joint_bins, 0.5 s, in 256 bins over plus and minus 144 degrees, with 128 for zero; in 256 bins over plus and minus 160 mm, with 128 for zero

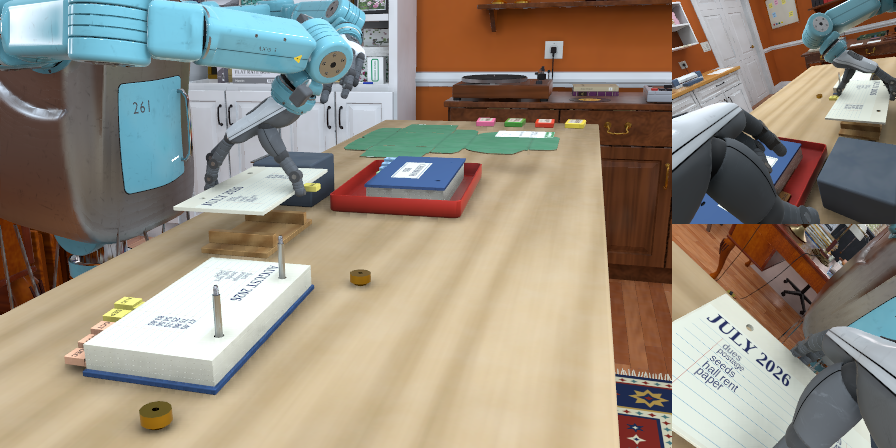R joints 103 34 -100 89 123 -103 -124, 426 -191 75, 0 0 -100, -100 0 0, 96, tips 15 -24 117, 21 116 118, 4 116 120. L joints 116 79 -105 122 125 -42 -6, 421 198 174, -18 -47 -86, -75 64 -19, 42, tips 15 -8 124, 15 -86 125, 6 -44 74. Torso joints 254. Base. Camera 866 -1112 309, -31 91 -27, 95 32 -2

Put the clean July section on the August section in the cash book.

129 128 128 128 129 127 129 255 128 128 128 128 128 128 128 128 128 128 128 128 128 128 128 128 110 128 128 128 128 128 128 128 128 128 128 128 128 128
